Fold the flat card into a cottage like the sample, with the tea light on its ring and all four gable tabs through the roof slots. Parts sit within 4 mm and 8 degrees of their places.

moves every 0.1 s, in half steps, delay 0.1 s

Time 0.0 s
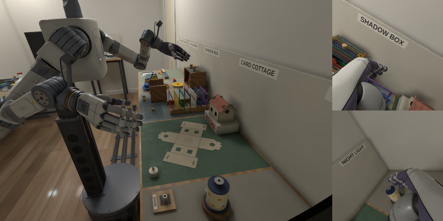C528 R474551351583539539543497410096t515488623i521606624m504606625r487607622l472604602e350565381 L520541489559554440434489426096t515512623i521394624m504394625r487393622l472396602e449560563

hold
B500496500
B500487500
B500474500
B500461499
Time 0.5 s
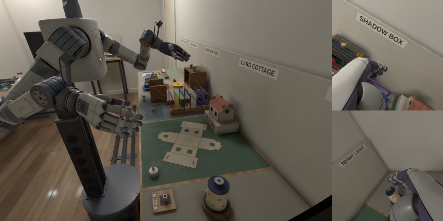C528 R474551349584539539543497410096t515488623i521606624m504606625r487607622l472604602e351565379 L521541487559554439434489426096t515512623i521394624m504394625r487393622l472396602e450560561

B500450499
B500443499
B500439500
B500437500
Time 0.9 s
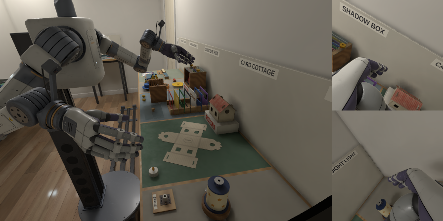C528 R477551325584539539543497410096t515488623i521606624m504606625r487607622l472604602e354565359 L524541463558554439433489426096t515512623i521394624m504394625r487393622l472396602e453560541

B500439499
B500444499
B500451499
B500462500
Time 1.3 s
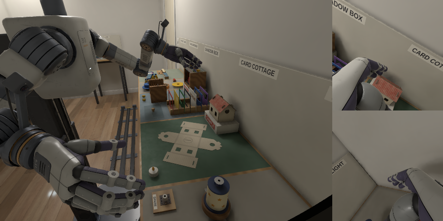C528 R481552299584539539543498410096t515488623i521606624m504606625r487607622l472604602e357565333 L528541437558554439433490426096t515512623i521394624m504394625r487393622l472396602e457560515

B501474500
B501487500
hold
hold
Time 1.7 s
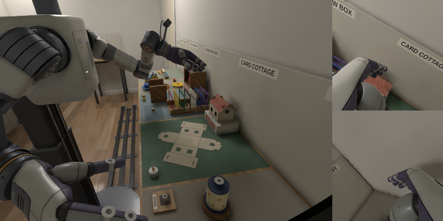C528 R483552289584539539543498410096t515488623i521606624m504606625r487607622l472604602e360565321 L530542427558554440433490426096t515512623i521394624m504394625r487393622l472396602e460560502

hold
hold
hold
hold
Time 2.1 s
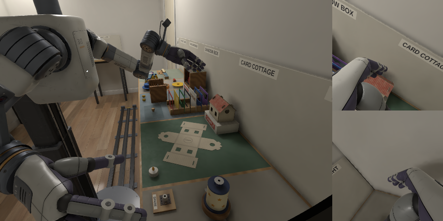C528 R483551291584539539543497410096t515488623i521606624m504606625r487607622l472604602e359565321 L530541429558554439433489426096t515512623i521394624m504394625r487393622l472396602e459560503

hold
hold
hold
Li499500500m500508500r500503501
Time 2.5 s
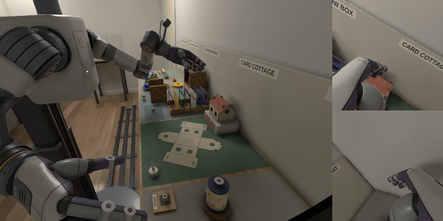C528 R483551291584539539543497410096t515488623i521606624m504606625r487607622l472604602e359565321 L530541428558554439433489426096t515512623i521394624m504394625r487393622l472396602e459560503

Li497500500m500530494r500525500l501510505
Li495500500m501553474r501555484l504540505
Li495500500m502550454r502558458l507562483
Lm502529458r502537446l506551456
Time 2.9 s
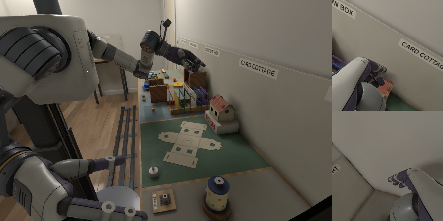C528 R483551290584539539543497410096t515488623i521606624m504606625r487607622l472604602e359565321 L530541428558554439433489426080t515512623i517395624m505439609r488437614l474424610e459560502

Lr501512463l503523457
Lr501501485l500502474
Lm500500497l500500494
Lm500500499r500500498l501500498
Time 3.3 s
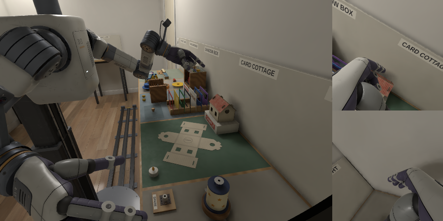C528 R483551290584539539543497410096t515488623i521606624m504606625r487607622l472604602e359565321 L530541428558554439433489426072t515512623i515395624m506456575r490460567l478461562e459560502

Rm500498500 Lr500500499l501500498
Ri498500500m500481499r500489501l500498501 Ll501500498
Ri496500500m500456485r500458494l502476507 Ll500500499
Ri495500500m502445462r502437467l506446496 Ll500499499
Rm502460457r503450448l507439468
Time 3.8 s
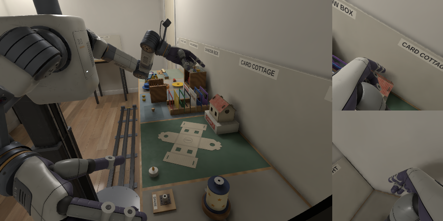C528 R483551290584539539543497410091t515488623i519606624m504583622r487589622l472597606e359565321 L530541428558554439433489426072t515512623i515395624m506456575r490460566l479462560e459560502

Ri498500500m502483469l505462455
Rl501489465
Rm500499494l500500486
Rm500500496r500501495l501500495
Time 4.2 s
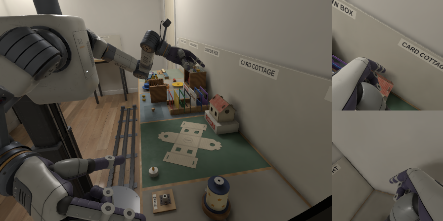C528 R483551290584539539543497410072t515488623i515605624m506544578r490539571l478538564e359565321 L530541428558554439433489426072t515512623i515395624m506456575r490460566l479461559e459560502

Rl501501497
R502504502r500500498l501500498
R504512504500498502500r500500499l500501499
R511524509500498506500
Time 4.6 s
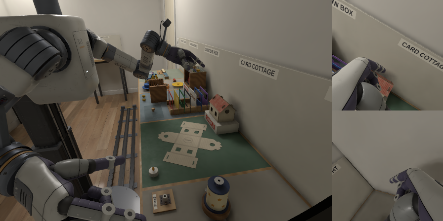C528 R483552291584539539543497410072t515488623i515606624m506544575r490540567l479538560e360565321 L530541428558554439433490426072t515512623i515395624m506456575r490460566l479461559e459560502

R515536515500496508500
R521548523499496512500
R526560529499494514500e524526505
R530568538497490516500e530530504
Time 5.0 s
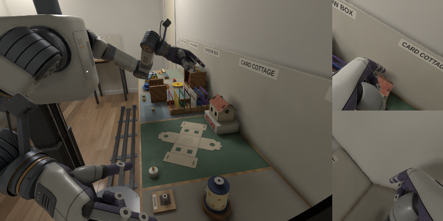C528 R486560294580544541546500411072t515488623i515606624m506544575r490540566l479539560e361567321 L530541428558554439433489426072t515512623i515395624m506456575r490460566l479461559e459560502

R535576548497488518500
R537582558495486520500
R540584568493484522500
R540588578489482525500
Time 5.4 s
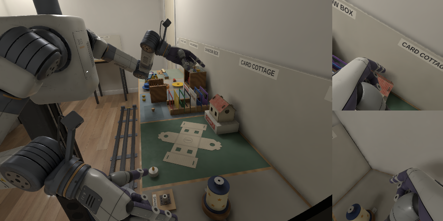C528 R493575304570554546553504415072t515488623i515606624m506544575r490540566l479539560e368573322 L530541428558554439433490426072t515512623i515395624m506456575r490460566l479461559e459560502

R541586588487480525500
R541582598485476525500
R540576606481474523500
R536570612477472521500
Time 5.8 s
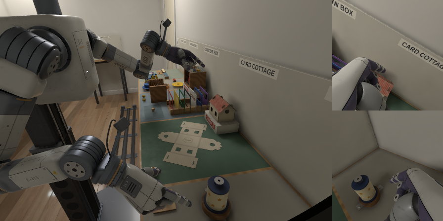C528 R499591320556567549562506422072t515488623i515606624m506544575r490540566l479539560e377580324 L530541428558554439433490426072t515512623i515395624m506456575r490460566l479461559e459560502

R532564616475472521500e561534513
R528554617471472520500e563528509
R524544615469470516500e563526509
R518532611467470512500e563524513
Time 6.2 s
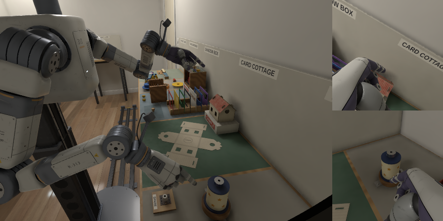C528 R505606345534584543577502436072t515488623i515606624m506544575r490540566l479539560e389587326 L530541428558554439433490426072t515512623i515395624m506456575r490460566l479461559e459560502

R514524607464472508500e563524513
R512514602462476504500e563520513
R507504594462478500500e561516513
R505496588464480498500e559512515
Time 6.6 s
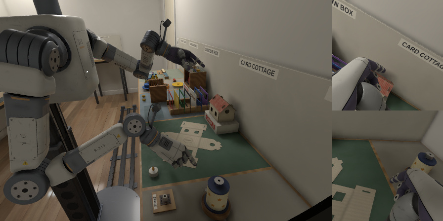C528 R508610365523594526587492451072t515488623i515606624m506544575r490540566l479539560e401592329 L530541428558554439433489426072t515512623i515395624m506456575r490460566l479461559e459560502

R500490578466482494500e555510515
R498484570468486492500e551508515
R495480562469492490500e547508515
R495476554473496487500e545506518
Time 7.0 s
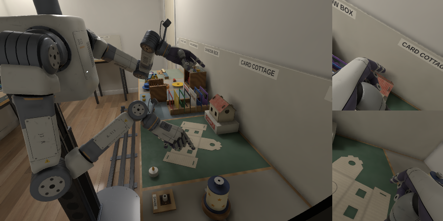C528 R508608380526596505591477465072t515488623i515606624m506544575r490540566l479539560e412594332 L530541428558554439433489426072t515512623i515395624m506456575r490460566l479461559e459560502

R493474548477500485500e539504518
R492472540481502485500e533502516
R490472535485502485500e529502514
R490476529487504485500e525502513
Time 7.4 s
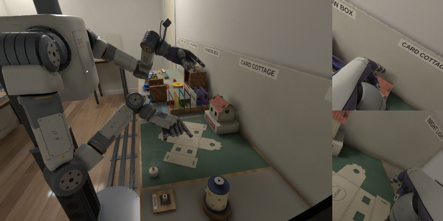C528 R506603388536593490588463469072t515488623i515606624m506544575r490540566l479539560e420595336 L530541428558554439433489426072t515512623i515395624m506456575r490460566l479461559e459560502

R491478523491504486500e521502511
R495482516493502490500e517500509
R497488510496502494500e510500505
R496494506e506500504
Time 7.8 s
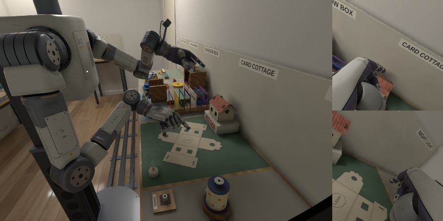C528 R505598392543589484584454470072t515488623i515606624m506544575r490540566l479539560e424595338 L530541428558554439433489426072t515512623i515395624m506456575r490460566l479461559e459560502

R498498502500500498500
hold
hold
hold
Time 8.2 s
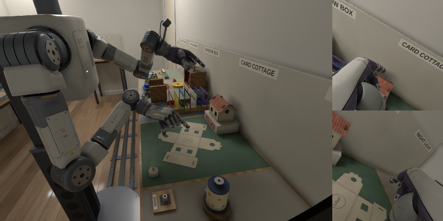C528 R505598393544588484583453470072t515488623i515606624m506544575r490540566l479539560e425595339 L530541428558554439433489426072t515512623i515395624m506456575r490460566l479461559e459560502

hold
Rt500509502i500492502 L492504502514516507500t500491502i500510502
R500502500t500512501i500489501 L484506503529530516500t500488502
Rt500513501i500487501 L478506505535542520500t500487501i500509501
R500504500t500510497i500489494 L474504503535544520500t500497500i500505500
R500504500t500510492i500488487 L470504506533546516500t500498499i500504500
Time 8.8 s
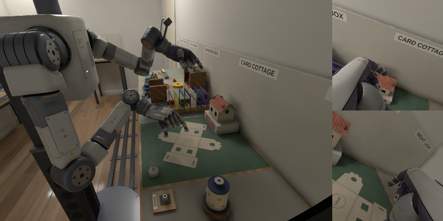C528 R505598393544588484583453470057t515498625i515596625m506544575r490540566l479539560e425595338 L528543429547565440425493434058t515503625i515404626m506456575r490460566l479461559e461555506

R500504500t500512484i500488483 L466502508531548516500t500498500i500504500
R500504500t501510485i501490488 L464504510529550514500t500482500i501517500m500500497r500500498l500500498e496460536
Rt500507491i500497495 L463502512525552515500t500493500i500507500m500500499r500500499l500501500
R500502500t500504496i500497499 L459502512523554511500t500503500i500495500r500500501l500500501
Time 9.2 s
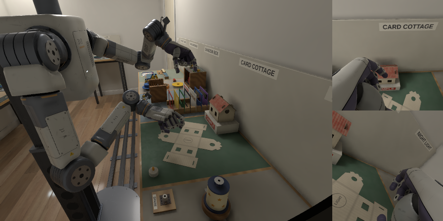C528 R505599393544588484583453470031t516514610i516577609m506544575r490540566l479539560e425595338 L519544430516583447407495464045t515495625i515413626m506456574r490460566l479461559e461547513

R500502500t500503499 L457504512521556509500m500500502r500500501l500500501
R500504500t500504499i501494499m500500499r500500499l500500499 L455504514516556507500m500500501
R500504500t500501500i500499500 L455506516514556505500
R500504500i500501500 L455510518510558503500
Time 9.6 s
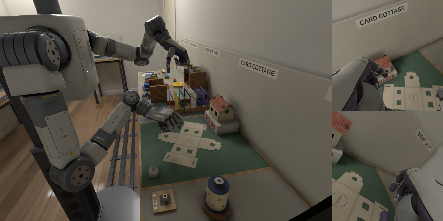C528 R505600393544588484583453470024t516519607i516573607m506544574r490540566l479539560e425595338 L510545433492590458400491500049t515497625i515409626m506456574r490460566l479461560e458542519

L453514519506558500500
R500504500r500500501 L453520519504558498500
L455524518500558494500
R500504500m500500501 L457532520495558490500
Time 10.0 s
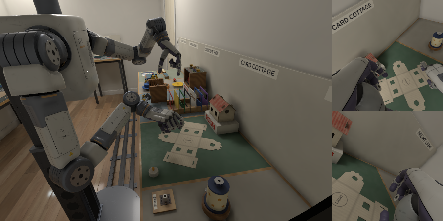C528 R505600393544588484583453470025t516519607i516574608m506544574r490540566l479539559e424595338 L500548437477592469408490537050t515498625i515409626m506456574r490460566l478461560e452542524

L459538522493558486500
R500504500 L459546524491556482500
L463552524487552479500
R500504500 L467564524483550475500
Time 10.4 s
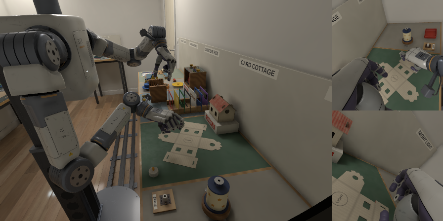C528 R505601393544588484583453470025t516519607i516574608m506544575r490540566l479539559e424595338 L492555441475594475429499570050t515498625i515409626m506456574r490460566l478461560e442547530

L471570524480546471500
R500504502 L477580525480542465500
L483584527478538461500
R500504500 L490590529478534457500
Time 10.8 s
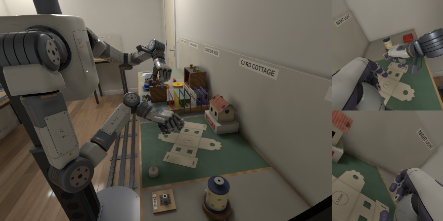C528 R505601393544588484583453470025t516519607i516574608m506544575r490540566l479539559e424595338 L486567445483594471453518586050t515498625i515409626m506456574r490460566l478461560e427553534

R500504500 L494590528478528455500
R500510500 L499570522484520465500
R500514500 L501544514491510476500
R500514500 L502520506
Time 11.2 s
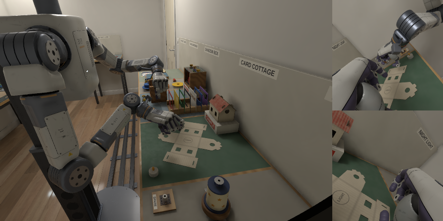C528 R505602393544588484583453470025t516519607i516574608m506544575r490540566l479539559e424595338 L485585451503591458482542589050t515498625i515409626m506456574r490460566l478461560e413560533

L500508500500502496500
hold
hold
hold
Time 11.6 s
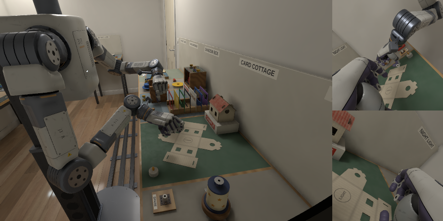C528 R505604393544588484583453470025t516519607i516574608m506544575r490540566l479539559e423595337 L485588451507590457486544589050t515498625i515409626m506456574r490460566l478461560e411561533

R514520493507500518500
R529542488514500537500
R539556484519502547500
R537558486519500547500e535500512
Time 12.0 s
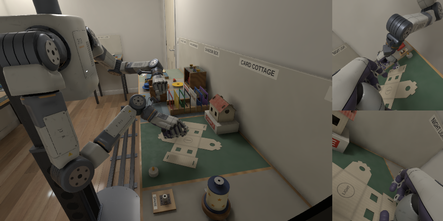C528 R508610391530595489589468467025t516519607i516574608m506544575r490540566l479539559e425595338 L485588451507590457486544589050t515498625i515409626m506456574r490460566l478461560e411561533

R533566488516500543500e532498508
R527572488514500535500e534496496
R516558493509500522500e522496491
R506534496
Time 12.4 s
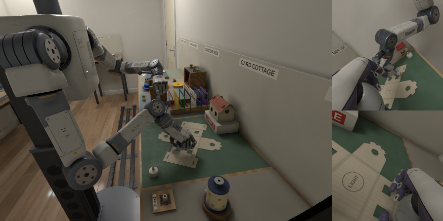C528 R513623390503600499594497465025t516519607i516574608m506544575r490540566l479539559e431595340 L485588451507590457486544589050t515498625i515409626m506456574r490460566l478461560e411561533

R500512500
hold
L500500502
hold
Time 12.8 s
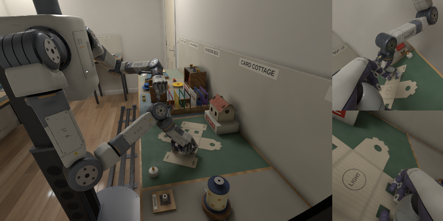C528 R513626389501600500594499465025t516520607i516575607m506544575r490540566l479539559e432594339 L485588451507590457486544589050t515498625i515409626m506456574r490460566l478461560e411561533

hold
Rt502509500i501495501
R498504498
Ri500495500
R498504498t500500499i500495500
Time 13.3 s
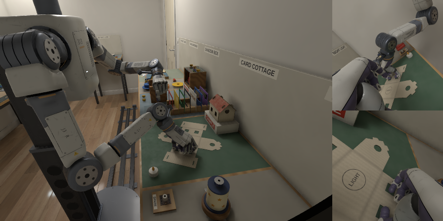C528 R513626389501600500594499465015t517527607i517570608m506544575r490540566l479539559e432594339 L485588451507590457486544589050t515498625i515409626m506456574r490460566l478461560e411561533

R498504498i500495500
R498502496t500499500
Rt500502500i500500501
R496502496t500501500i500499500m500500499r500500499
